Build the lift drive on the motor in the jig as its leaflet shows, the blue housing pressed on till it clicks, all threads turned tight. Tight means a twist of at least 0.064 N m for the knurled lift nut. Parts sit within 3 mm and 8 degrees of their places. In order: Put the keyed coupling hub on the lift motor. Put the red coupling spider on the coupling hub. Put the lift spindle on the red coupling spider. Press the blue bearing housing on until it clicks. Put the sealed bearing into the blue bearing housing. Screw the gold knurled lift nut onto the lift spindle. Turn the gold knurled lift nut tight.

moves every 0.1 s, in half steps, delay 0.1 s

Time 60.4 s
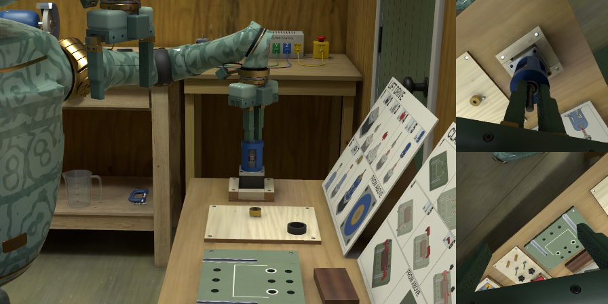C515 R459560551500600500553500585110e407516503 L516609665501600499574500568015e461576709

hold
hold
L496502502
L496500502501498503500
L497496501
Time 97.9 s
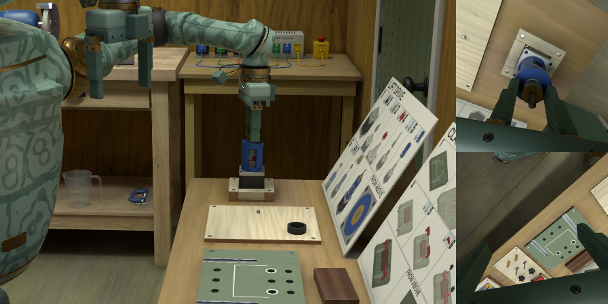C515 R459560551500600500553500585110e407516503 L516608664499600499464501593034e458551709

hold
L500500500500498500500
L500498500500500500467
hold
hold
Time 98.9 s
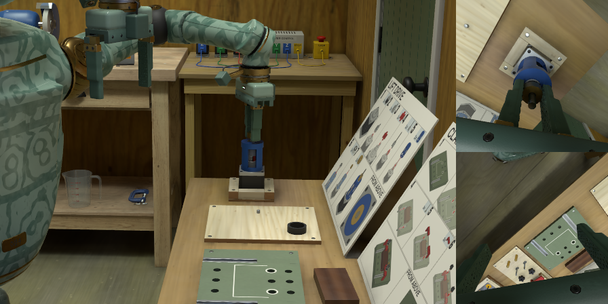C515 R459560551500600500553500585110e407516503 L516608664500600498473502596023e458551709

L498500499500594500500
L498500499498606499500
L498500499498606499500
L498500499498606499500
L498500499498608499500e501518503
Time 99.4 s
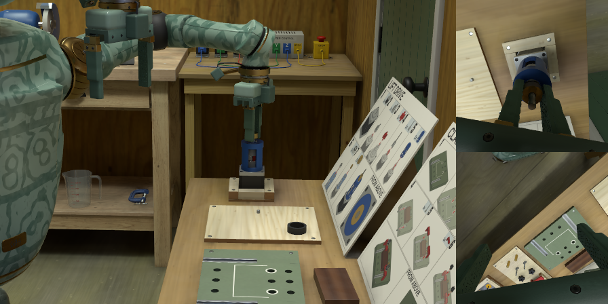C515 R459560551500600500553500585110e407516503 L516608665499600498559502580023e459554710

L498500499498608499500
L498500499498608499500
L498500499498608499500
L498500499498608499500
L498500499498608499500
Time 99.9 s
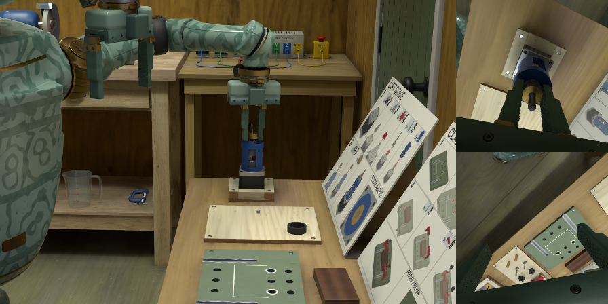C515 R459560551500600500553500585110e407516503 L516609665499600498600501496023e459557710

L498500499498608499500
L498500499498606499500
L498500499498606499500
L499500497498608499500
L499500497498604499500
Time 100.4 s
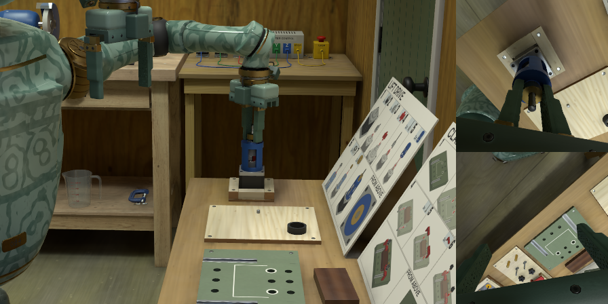C515 R459560551500600500553500585110e407516503 L516609665499600499545499411023e459558710

L498500499498586499500
L498500499498562499500e499508502
L498500499498534499500
hold
hold
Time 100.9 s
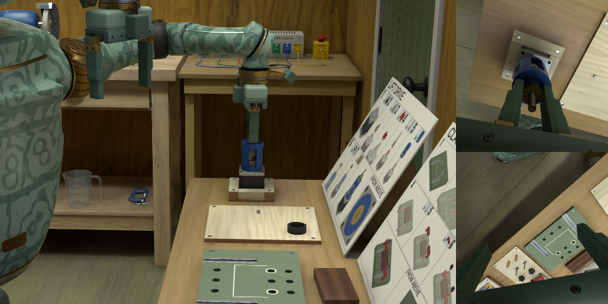C515 R459560551500600500553500585110e407516503 L516609665500600498508498400023e459559710

hold
L499498497500508500500
L499498497500518500500
L498500499499522502500
L500500500497522501500
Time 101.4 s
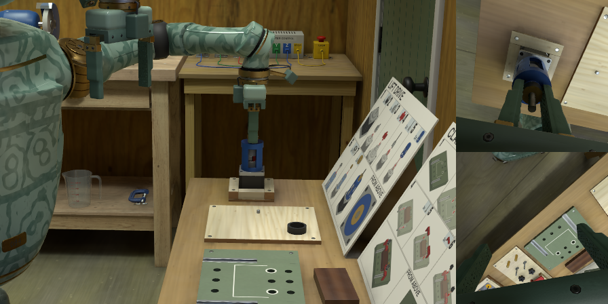C515 R459560551500600500553500585110e407516503 L516609665499600499498499400023e459559710

L498500499498524499500
L498498499500524500500
L498498499500522500500
L498500499500522500500
L498500499498524499500
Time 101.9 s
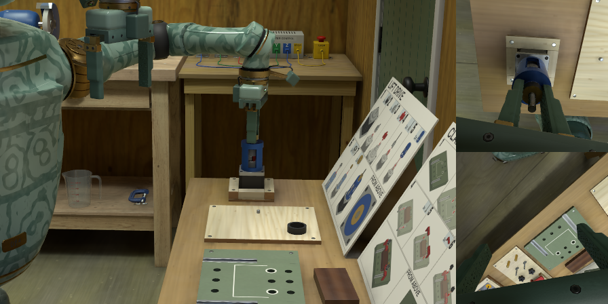C515 R459560551500600500553500585110e407516503 L516609665500600499478499403023e459559710

L498500499498524499500
L498500499499522502500
L498500499499522502500
L498500499500524500500
L498500499498524499500
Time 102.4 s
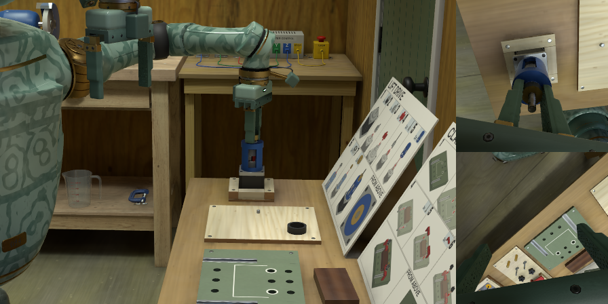C515 R459560551500600500553500585110e407516503 L516609665500600499458499409023e459559710

L498500499500518500500
L498500499500512500500
L500500500500508500500
L500500500499508502500
L498500499499508502500
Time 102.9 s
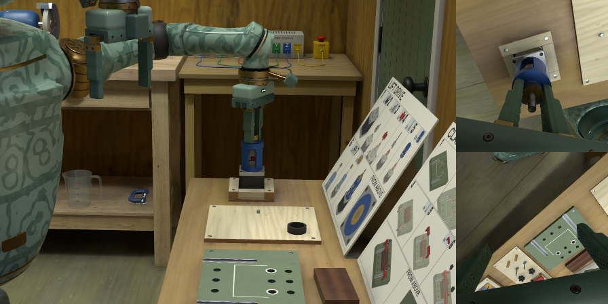C515 R459560551500600500553500585110e407516503 L516609665499600499448498415023e459559710

L498500499500508500500
L500500500500498500500
hold
hold
hold
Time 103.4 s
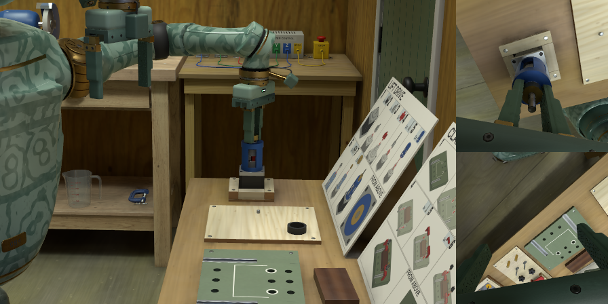C515 R459560551500600500553500585110e407516503 L516609665499600499448498414023e459559710

hold
L500500500500488500500
L500500500500472500500
L500500500500460500500
L500500500500454500500
L500500500500450500500
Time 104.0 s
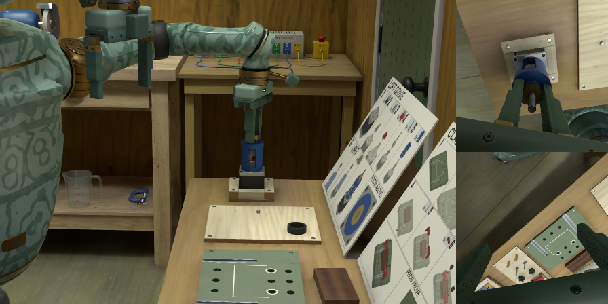C515 R459560551500600500553500585110e407516503 L516609665499600499472498404023e459559710

L500500500500450500500
L500500500500456500500
L498500499500466500500
L498500499500492500500
L498500499500514500520
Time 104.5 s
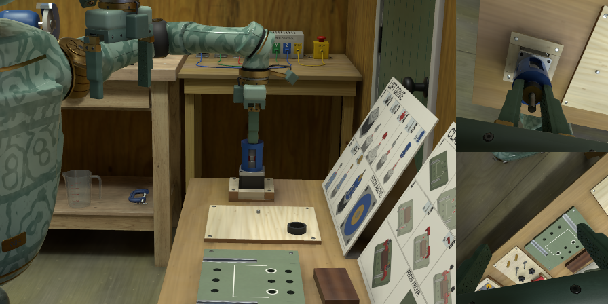C515 R459560551500600500553500585110e407516503 L516609665500600498504498400023e459558710

L500500500500518500500
hold
hold
L500498500
L500492500
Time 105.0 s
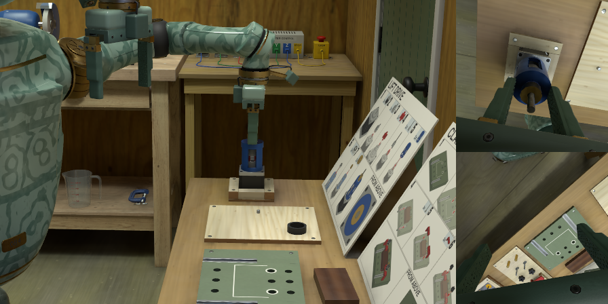C515 R459560551500600500553500585110e407516503 L516609665500600499495499400043e459558710

L498482499
L497466501
L499450502
L500430500
L498418499
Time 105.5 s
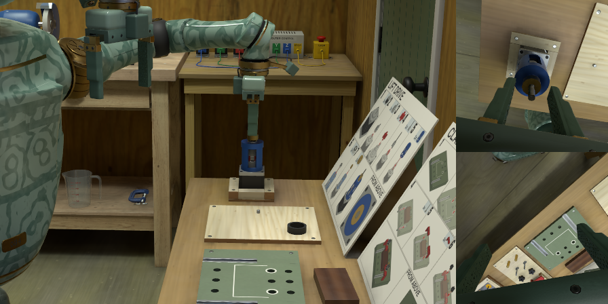C515 R459560551500600500553500585110e407516503 L516601665500600498495498400043e460558709

L496410499
L494414501
L493438503500498500500e512500489
L493462503e497476498
L492470502e489462502
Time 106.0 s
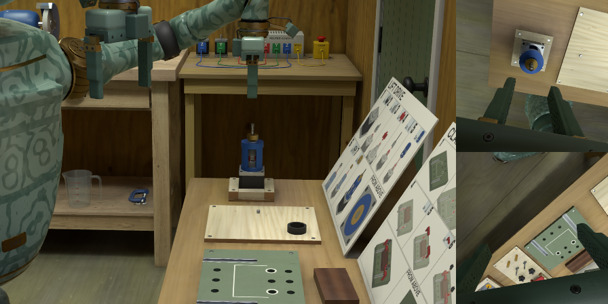C515 R459560551500600500553500585110e407517503 L514581665500600498496498400043e463557707

L493472500e490460501
L494472501e486464503
L496482499e490474501
L498490499e492486502
hold
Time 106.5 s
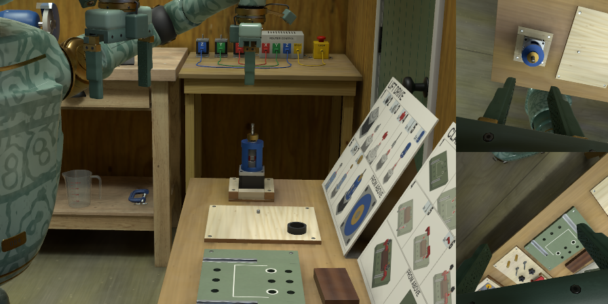C515 R459560551500600500553500585110e407516503 L513576665500600499496499400043e461549707

hold
hold
hold
hold
hold
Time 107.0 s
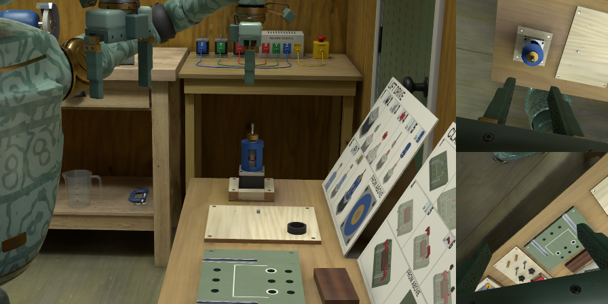C515 R459560551500600500553500585110e407516503 L513576665500600498496498400043e461549707

hold
hold
hold
hold
hold
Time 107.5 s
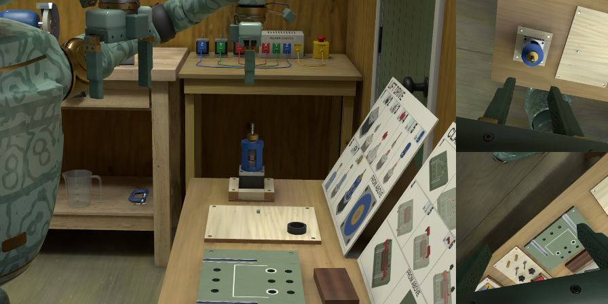C515 R459560551500600500553500585110e407516503 L513576665500600498496498400043e461549707

done
